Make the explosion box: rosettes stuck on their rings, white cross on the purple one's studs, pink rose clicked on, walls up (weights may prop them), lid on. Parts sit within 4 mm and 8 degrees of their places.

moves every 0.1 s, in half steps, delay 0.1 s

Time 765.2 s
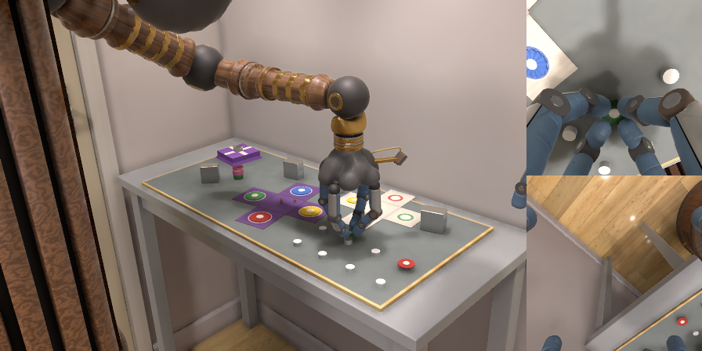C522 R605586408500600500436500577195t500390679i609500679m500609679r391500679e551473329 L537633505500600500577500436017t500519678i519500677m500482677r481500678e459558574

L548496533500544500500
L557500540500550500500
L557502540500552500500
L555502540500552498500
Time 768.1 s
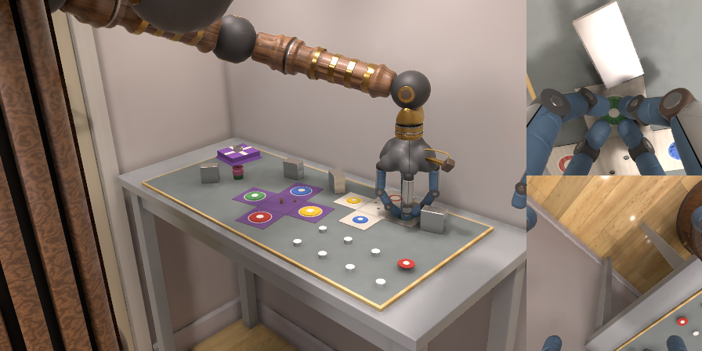C522 R605586408499600500436500577195t500390679i609500679m500609679r391500679e551473329 L573639529500600500479500402019t500520678i520500677m500481677r482500677e479541566

L488484500i502500501
L479488503
L473496504
L473504506
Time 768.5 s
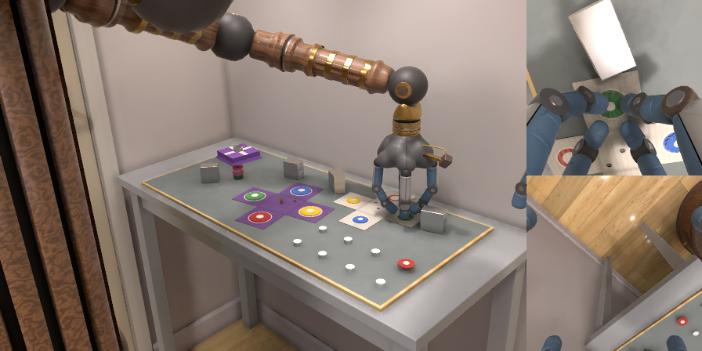C522 R605586408499600500436500577195t500390679i609500679m500609679r391500679e551473329 L571636529500600500479500402025t500522679i522500679m500478679r478500678e477540569

L481510506
L490514501
L496510499
hold
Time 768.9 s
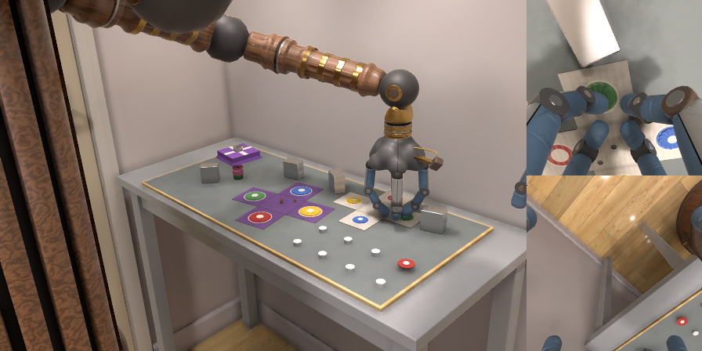C522 R605586408500600500436500577195t500390679i609500679m500609679r391500679e551473329 L567638530500600500479500402025t500522679i522500678m500478679r478500678e474541571

L496504501
Li502501501
L496500501t500503500i505501501m500496500r496500500
L496482499t500509500i512500501m500491500r491500500
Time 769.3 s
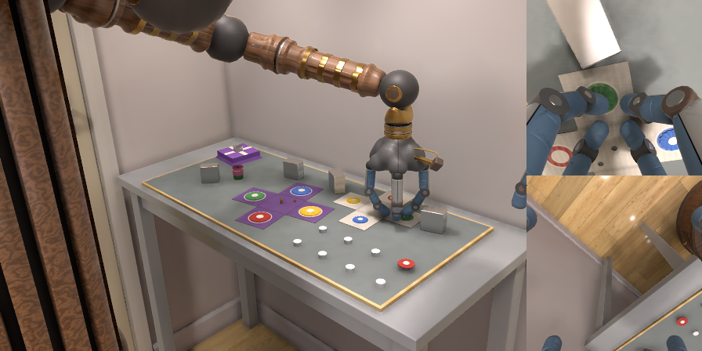C522 R605586408499600500436500577195t500390679i609500679m500609679r391500679e551473329 L567639530501600500479500402025t500522679i522500678m500478679r478500678e474541571

L496456497t500514500i520500501m500486500r486500500
L496432485t500515500m500485500r485500500
L491426464i509500500e512476500
L487452434
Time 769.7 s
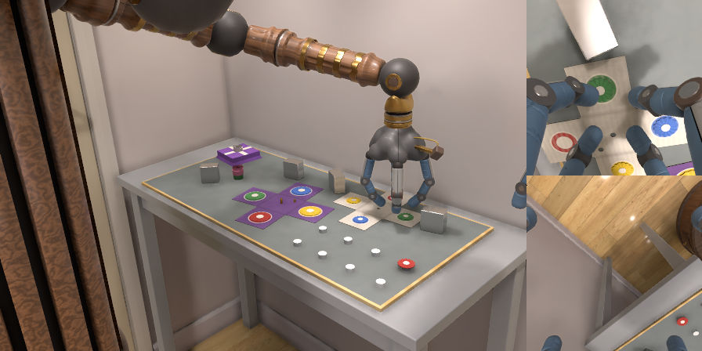C522 R605586408499600500436500577195t500390679i609500679m500609679r391500679e551473329 L567630529500600500479500402051t500536679i538500679m500465678r465500678e474537573

L486484407
L484504393
L482510393
L482510395500502500500
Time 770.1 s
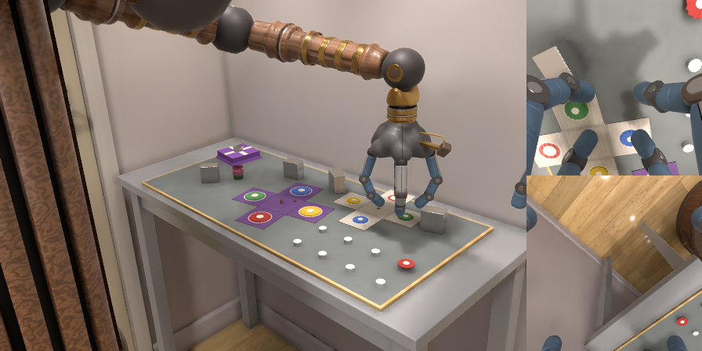C522 R605586408499600500436500577195t500390679i609500679m500609679r391500679e551473329 L564625510500600500479500402061t500541679i541500679m500460679r460500678e479536568

L484510395
L484510395e530522441
L483512403
L485518431
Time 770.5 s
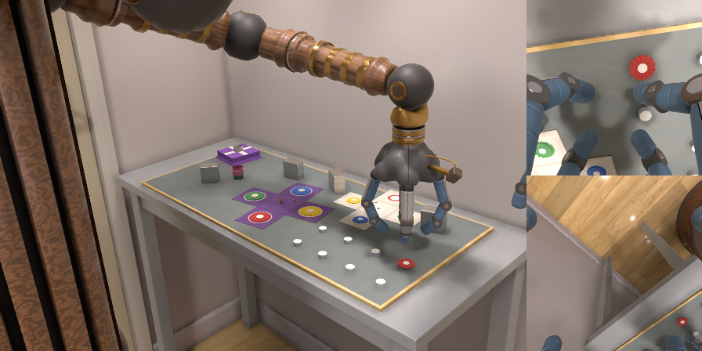C522 R605586408500600500436500577195t500390679i609500679m500609679r391500679e551473329 L561627486500600500478500402062t500541679i541500679m500460679r460500678e486539557

L491522462
L496516487
L496504497
hold
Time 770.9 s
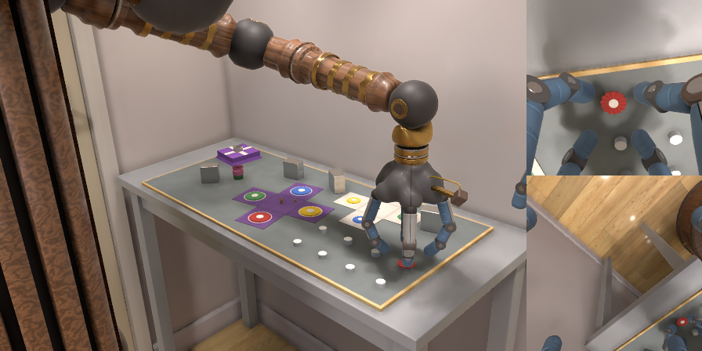C522 R605586408499600500436500577195t500390679i609500679m500609679r391500679e551473329 L560632476500600501478501402062t500541679i541500679m500460679r460500678e489542550

hold
L498514500t500498500i497500500m500502500r501500500
L498528502t500492500i492500500m500508500r507500500
L498526502t500489500i488500500m500511500r511500500
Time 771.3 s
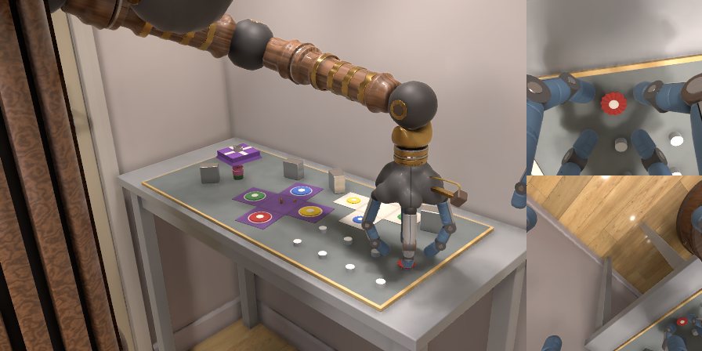C522 R605586408500600500436500577195t500390679i609500679m500609679r391500679e551473329 L560633476500600500478500402061t500540679i540500679m500460679r460500678e488543550

L498518502t500488500i488500500m500512500r511500500
Lt500488500i488500500m500512500r511500500
Lt500488500i487500500m500512500r511500500
Lt500492500i492500500m500511500r512500500
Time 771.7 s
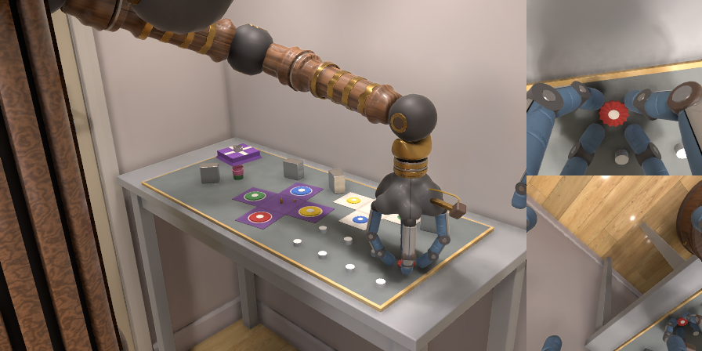C522 R605586408499600500436500577195t500390679i609500679m500609679r391500679e551473329 L560638476500600500478500402034t500526679i527500679m500473679r471500679e488545549

Lt500497500i497500500m500506500r505500500
Li496500498m500503498r501500499
Lt500496498i492500496m500507496r504499497
hold
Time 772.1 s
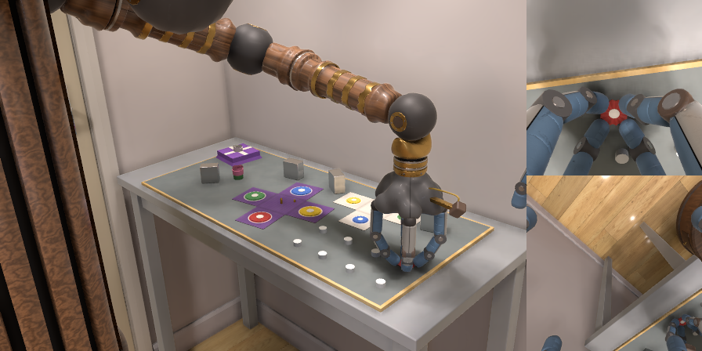C522 R605586408500600500436500577195t500390679i609500679m500609679r391500679e551473329 L560637476500600500478500402022t500521680i522500680m500479680r479501679e488544549

L496502499
L496502499i497500499
L496498499
L496494499
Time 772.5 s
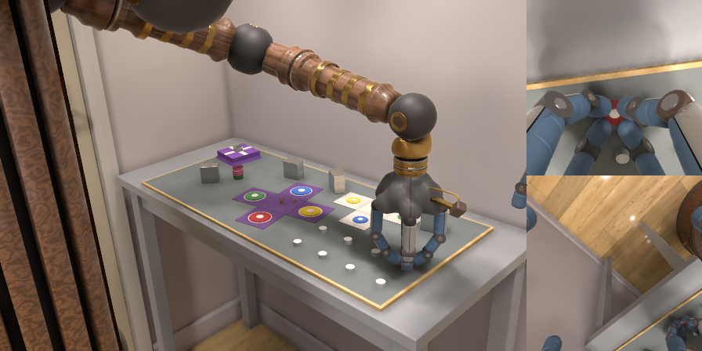C522 R605586408500600500436500577195t500390679i609500679m500609679r391500679e551473329 L560637476500600500478500402016t500517678i518500678m500482678r481500678e488544549

L496490499
L496486501m500502499
hold
L498494500
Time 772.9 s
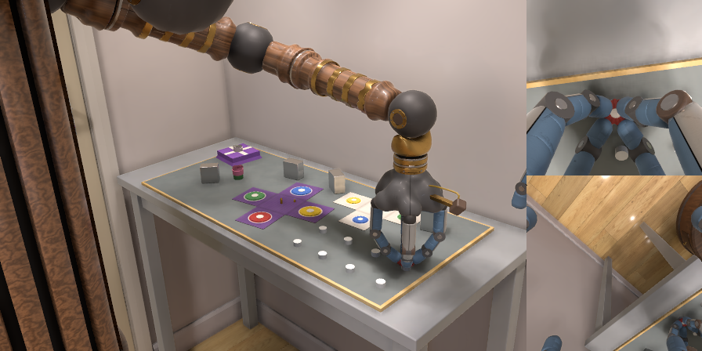C522 R605586408499600500436500577195t500390679i609500679m500609679r391500679e551473329 L560635476500600500478500402014t500517678i517500678m500483678r481500678e488544550

hold
L498498500
L498496502
L497478504
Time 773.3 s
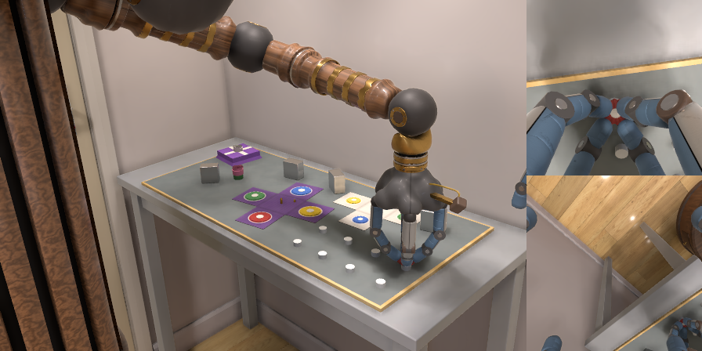C522 R605586408499600500436500577195t500390679i609500679m500609679r391500679e551473329 L560635476500600500478500402014t500517678i517500678m500483678r481500678e488543550

L499460510500498500500
L503456537500496500500
L507464566500496500500
L512482588500496500500
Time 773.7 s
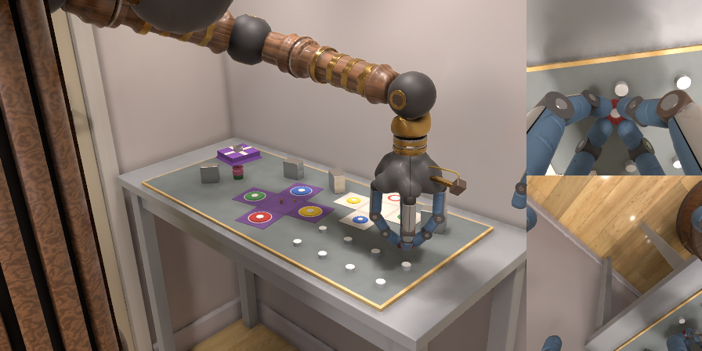C522 R605586408499600500436500577195t500390679i609500679m500609679r391500679e551473329 L561627482500600500480500402014t500517678i517500678m500483678r481500678e488540553

L513500597498494500500e472502541
L513506599500492500500e471506536
L513506599500492500500
L513506599500494500500
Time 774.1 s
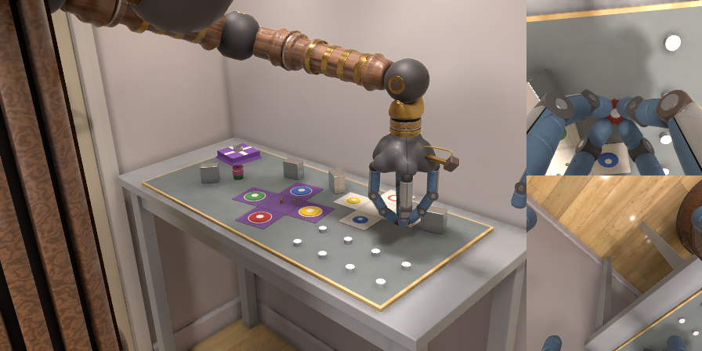C522 R605586408499600500436500577195t500390679i609500679m500609679r391500679e551473329 L564627503500600500485500401014t500517678i517500678m500483678r481500678e481539564

L513508599500494500500
L513508599502494500500
L513506599502494500500
L515506599500494498500
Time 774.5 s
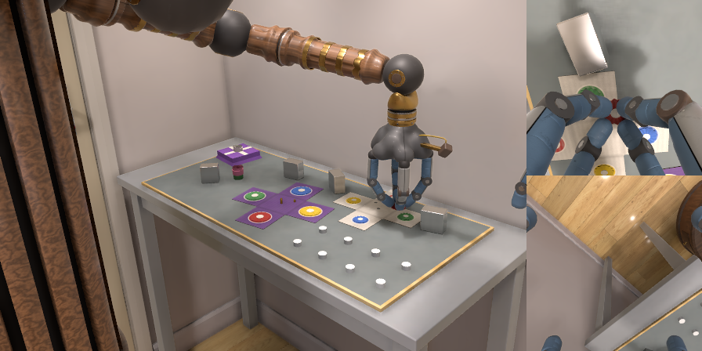C522 R605586408500600500436500577195t500390679i609500679m500609679r391500679e551473329 L567629526500600500489500401014t500517678i517500678m500483678r481500678e476538571

L515506599500494498500
L513506597500494500500
L510506590502494500500
L506514563502496498500
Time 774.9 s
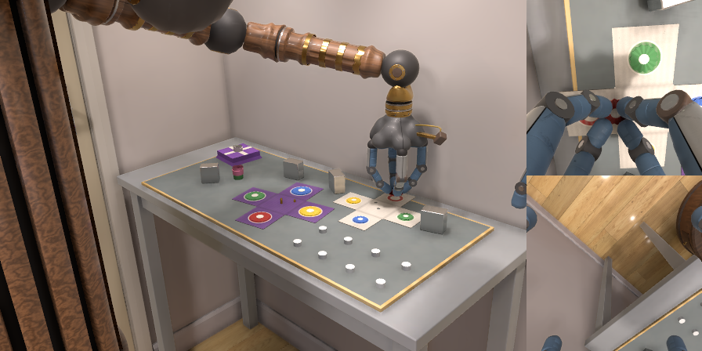C522 R605586408500600500436500577195t500390679i609500679m500609679r391500679e551473329 L571631547499600499494499400014t500517678i517500678m500483678r481500678e473537575

L504520533
L500514512
L498504502
hold
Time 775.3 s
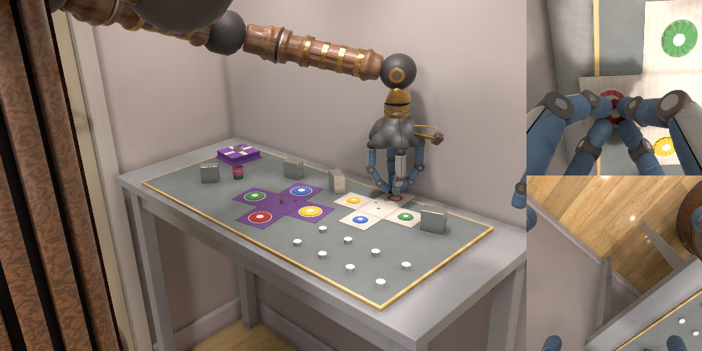C522 R605586408500600500436500577195t500390679i609500679m500609679r391500679e551473329 L572635554500600500495500400014t500517678i517500678m500483678r481500678e473537575

L496498499500498500500
hold
hold
L498506500503500496500e501510494
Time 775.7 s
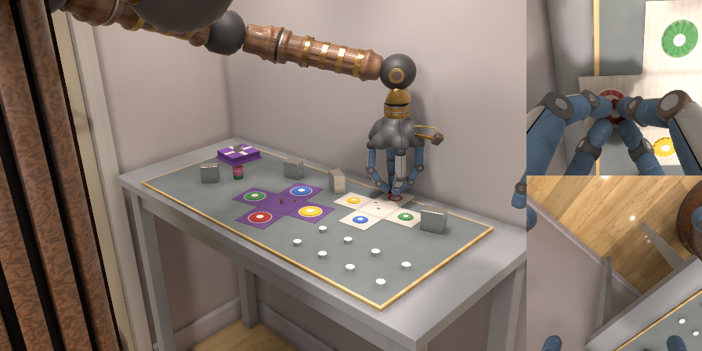C522 R605586408499600500436500577195t500390679i609500679m500609679r391500679e551473329 L572635554500600500496500400014t500517678i517500678m500483678r481500678e472537575

L500516502505500493500e497516496
L500518502507500493500e497514496
L498514502505502493500
L498506500
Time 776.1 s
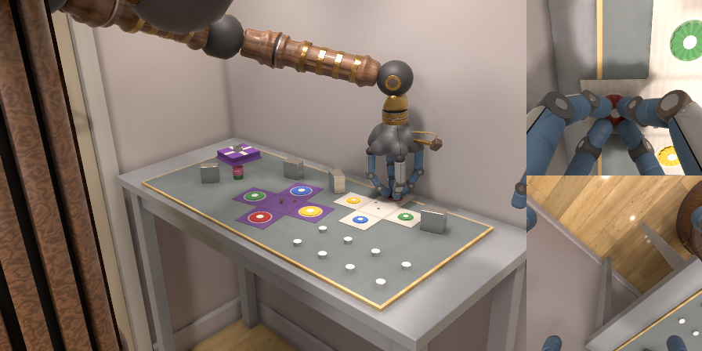C522 R605586408499600500436500577195t500390679i609500679m500609679r391500679e551473329 L573638555504600504496504400014t500517678i517500678m500483678r481500678e471540575

L498500500
hold
hold
Li498500499m500501500
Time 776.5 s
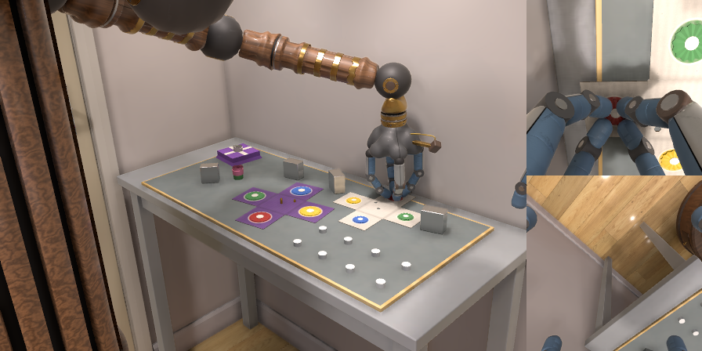C522 R605586408500600500436500577195t500390679i609500679m500609679r391500679e550473329 L573639555506600504495504400014t500517678i517500678m500483678r481500678e470540575

Lt500502500i501500500m500498500r499500500
Lt500505501i504500501m500495501r497500501
Lt500505501i505500501m500494501r496500501
Lt500504501
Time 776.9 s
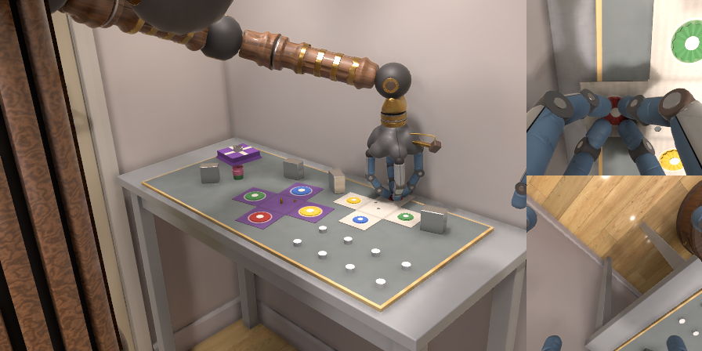C522 R605586408499600500436500577195t500390679i609500679m500609679r391500679e551473329 L573639555506600504495504400017t500519678i518500678m500482678r480500678e470540575

hold
L498496500
L498490500t500502500
L497486496t500501500
L497486490497498504500
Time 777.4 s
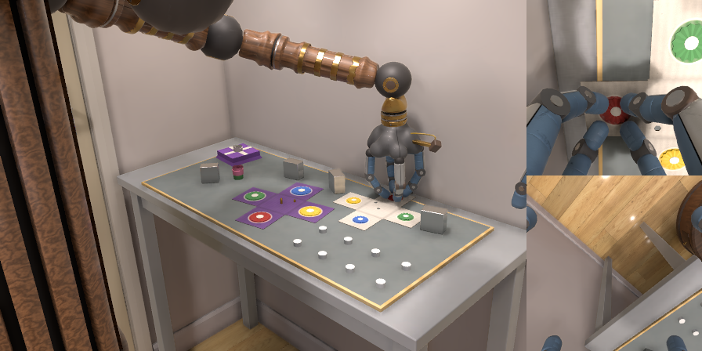C522 R605586408499600500436500577195t500390679i609500679m500609679r391500679e551473329 L573638555506600504495504400026t500523679i522500679m500477679r477500679e470540576

L497492479495500507500t500499500
L498500473495500507500
L497508477495500505500
L497514490
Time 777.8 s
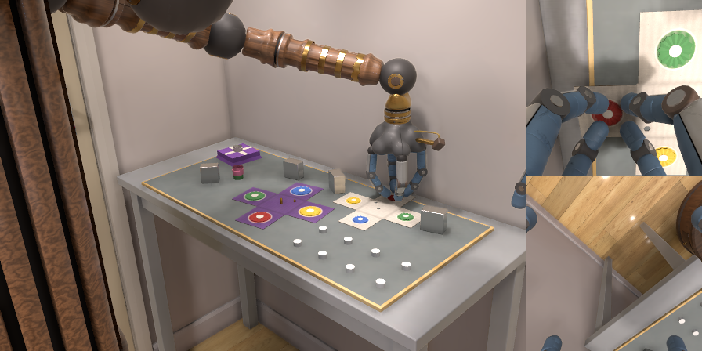C522 R605586408500600500436500577195t500390679i609500679m500609679r391500679e551473329 L573637551501600501496501400026t500523679i522500679m500477679r477500679e473539573

L496512497
L496504499500500500500
hold
hold
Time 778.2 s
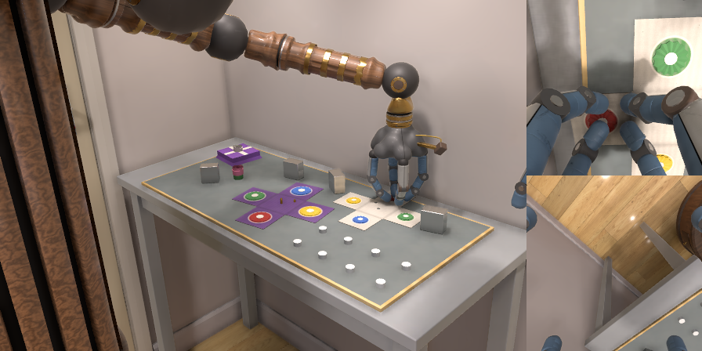C522 R605586408500600500436500577195t500390679i609500679m500609679r391500679e551473329 L573639549500600500496500400025t500523679i522500679m500478678r477500679e474540572

L493498495t500503500i504500499m499495501r497500500
L485490492t500509500i509500499m499488501r492500500
L479486489498498500500t500514500i514500500m499481501r487500500
L475484489t500516500i517500500m500482500r483500500
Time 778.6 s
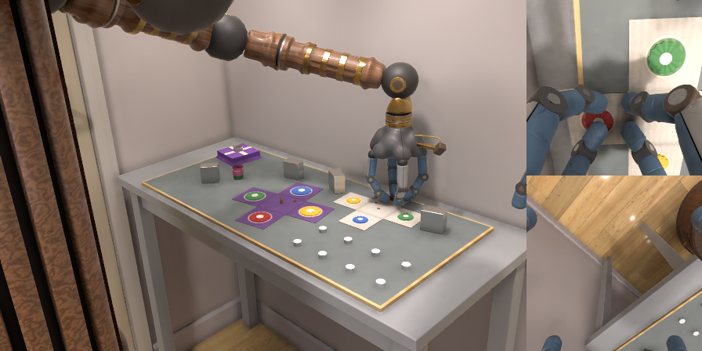C522 R605586408499600500436500577195t500390679i609500679m500609679r391500679e551473329 L571638548500600500496500400033t500526679i525500678m500474679r474500678e473540573

L468486486500496500500t500517500i518500501m500483500r482500500
L462486481t500517500i519500500m500484500r481500500
L466488481500496500500t500518500i519500500m500484500r481500500
L472490484t500517500i519500500m500483500r481500500
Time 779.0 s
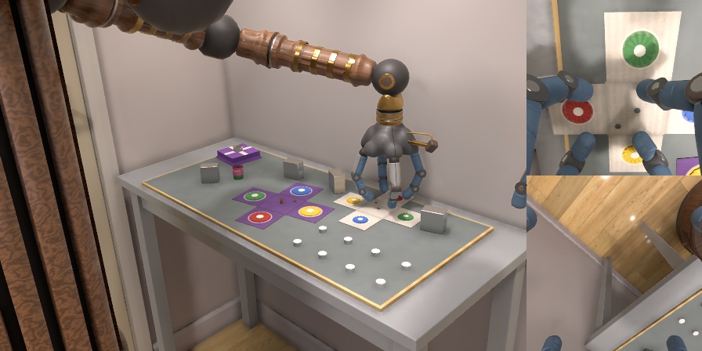C522 R605586408499600500436500577195t500390679i609500679m500609679r391500679e550473329 L565635545500600500498500400075t500547679i546500679m500452679r454500678e468540578

L475494489t500513500i514500500m500487500r486500500
L481494489500498502500
L489496494
L494498499
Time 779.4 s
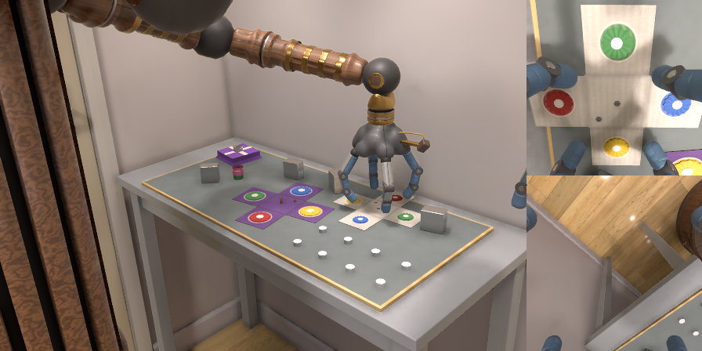C522 R605586408499600500436500577195t500390679i609500679m500609679r391500679e551473329 L560634542500600500500500400110t500565679i564500679m500436679r436500678e465540580

hold
hold
L498514500498502500500
L496528499
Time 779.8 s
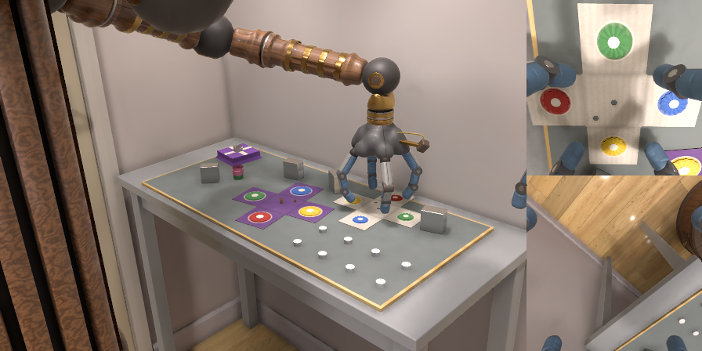C522 R605586408499600500436500577195t500390679i609500679m500609679r391500679e551473329 L560634542500600500500500400111t500566679i565500679m500435679r435500678e465540580

L496528499
L498520500
hold
L496502499
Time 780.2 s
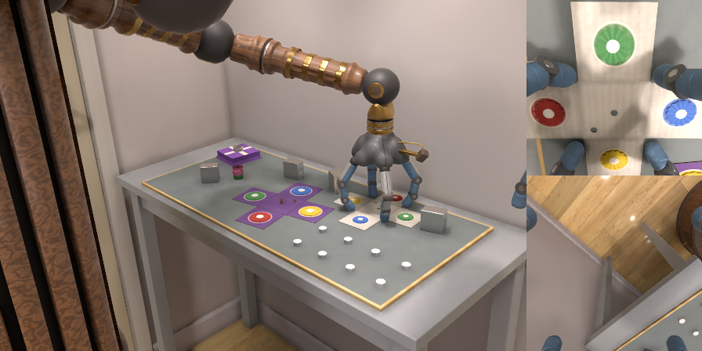C522 R605586408500600500436500577195t500390679i609500679m500609679r391500679e551473329 L560639542500600500500500400111t500566679i565500678m499435679r435500678e465542579

Lm501499500
hold
Lt500497500i498500500m501502500r503500500
Lt500492500i492500500m500508500r508500500
Lt500488500i488500500m500512500r512500500
Lt500489500i488500500m500512500r512500500
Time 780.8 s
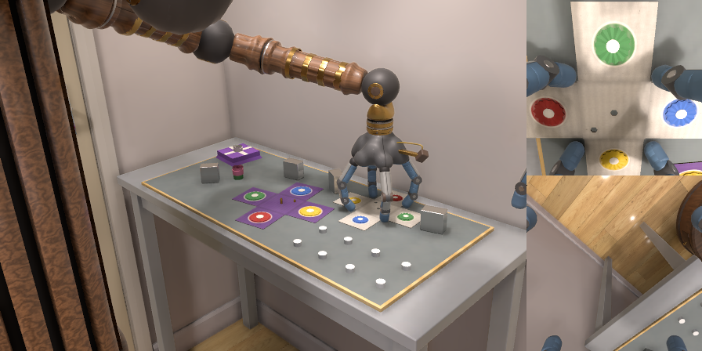C522 R605586408500600500436500577195t500390679i609500679m500609679r391500679e551473329 L560639542500600500500500400110t500564679i565500678m500435678r435500678e465542579

Lt500495500i495500500m500505500r505500500
Li498499500m500502500r502500500
Lt500496499i493500499m500507499r507500499
Lt500494498i490500498m500510498r510500498
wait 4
L496484499
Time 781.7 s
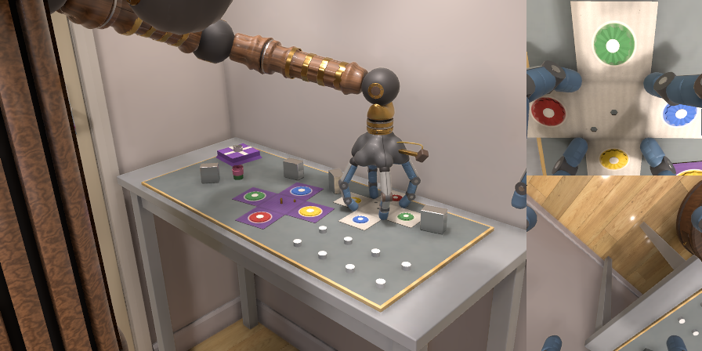C522 R605586408500600500436500577195t500390679i609500679m500609679r391500679e551473329 L560639542500600500499500400093t500554679i558500679m500442679r442500679e465542579

L496466499e499492504
L498452500e499486506
L496448499
L496446501500502500500
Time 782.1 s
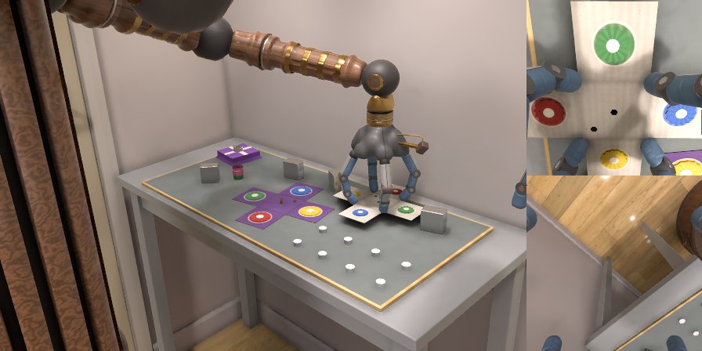C522 R605586408499600500436500577195t500390679i609500679m500609679r391500679e551473329 L560633542500600500500500400093t500554679i558500679m500442679r442500679e465540580

L490448501500506500500
L467464508500524500500
L441482516500544500500
L425494520500554500500
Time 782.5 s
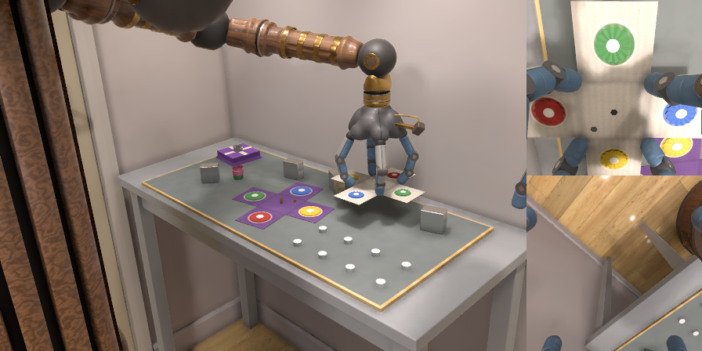C522 R605586408499600500436500577195t500390679i609500679m500609679r391500679e551473329 L557623542500600500491500400093t500554679i558500679m500442679r442500679e462535585

L423498520500556500500e447494537
L423502520500556502500e445494535
L423502518500556502500e445490533
L423502518500556502500
